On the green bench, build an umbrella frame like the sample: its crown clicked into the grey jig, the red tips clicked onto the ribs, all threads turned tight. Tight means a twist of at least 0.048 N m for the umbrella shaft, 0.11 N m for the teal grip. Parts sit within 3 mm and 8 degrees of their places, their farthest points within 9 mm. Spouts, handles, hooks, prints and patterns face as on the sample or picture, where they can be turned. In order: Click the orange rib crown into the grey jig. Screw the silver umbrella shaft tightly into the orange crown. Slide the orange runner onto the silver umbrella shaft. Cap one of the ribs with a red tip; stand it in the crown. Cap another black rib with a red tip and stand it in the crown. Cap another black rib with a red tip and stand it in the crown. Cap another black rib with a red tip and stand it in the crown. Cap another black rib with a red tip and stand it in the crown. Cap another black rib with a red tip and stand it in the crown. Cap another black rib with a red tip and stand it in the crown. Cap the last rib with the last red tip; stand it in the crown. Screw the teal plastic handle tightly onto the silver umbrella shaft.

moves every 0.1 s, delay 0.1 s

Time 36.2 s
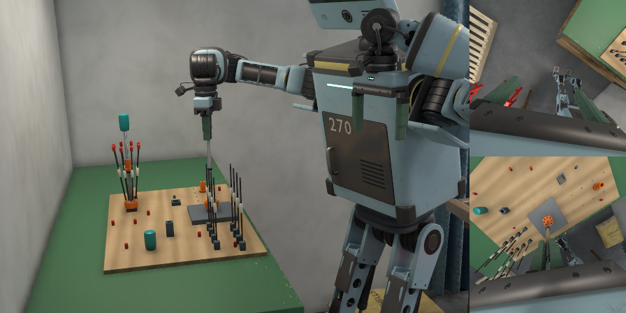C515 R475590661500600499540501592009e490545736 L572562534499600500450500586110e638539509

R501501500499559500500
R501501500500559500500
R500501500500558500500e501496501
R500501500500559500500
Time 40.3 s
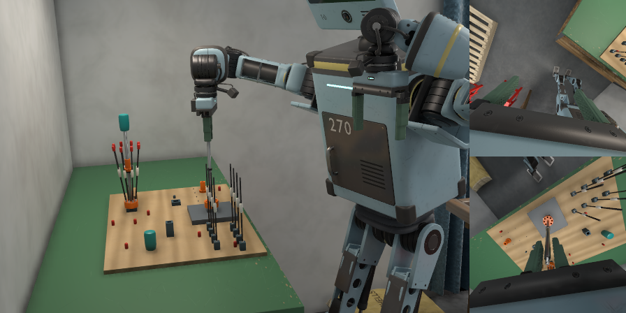C515 R476591660500600500500500400020e491541736 L572562534499600500450500586110e638539509

R500500501500445500500
R500501501500446500500
R500500500500446500500e500501501
R500500500500445500500
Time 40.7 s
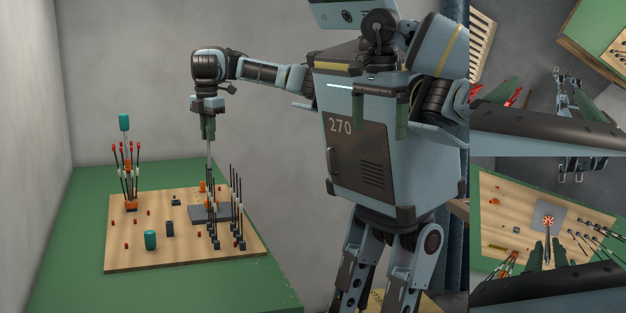C515 R476591661499600499579500439020e491543736 L572562534499600500450500586110e638539509

R499500500500444500500
R499500501500445500500
R499500501500446500500e500502500
R500500500500445500500
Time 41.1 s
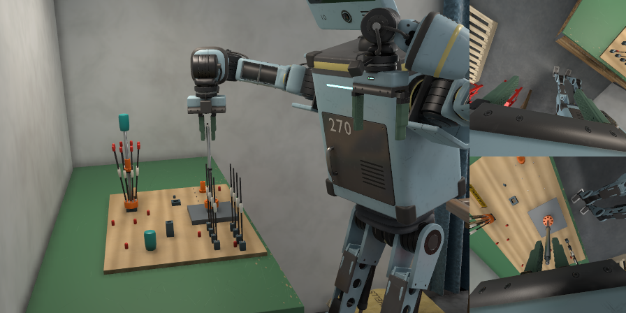C515 R476591661499600499599501517020e490544736 L572562534499600500450500586110e638539509

R500500500500445500500
R499500500500445500500e500501500
R499500500500445500500
R500500499500445500500
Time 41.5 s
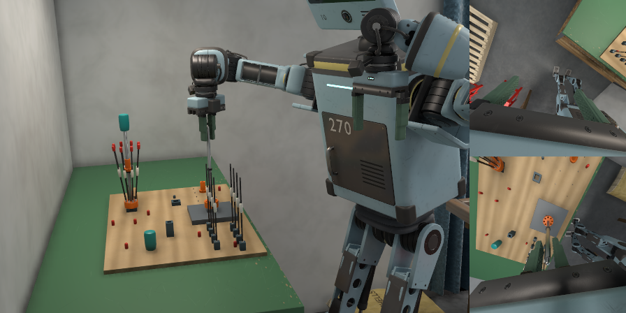C515 R475591661499600498554502584020e490545737 L572562534499600500450500586110e638539509

R500501499500445500500e499501498
R500500499500445500500
R500500500501445500500
R500500500501445500500
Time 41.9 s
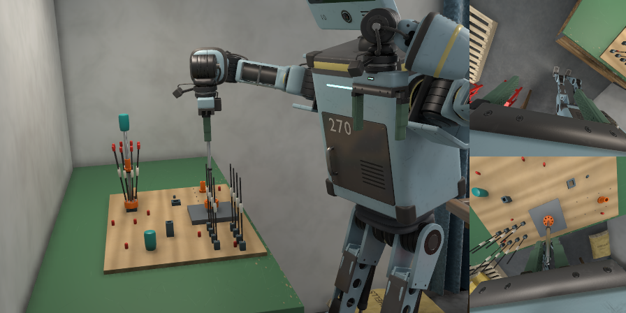C515 R475591661500600498475502597020e490546736 L572562534499600500450500586110e638539509

R500500499500447500500e499502498
R500500499500464500500
R500500500500485500500
hold
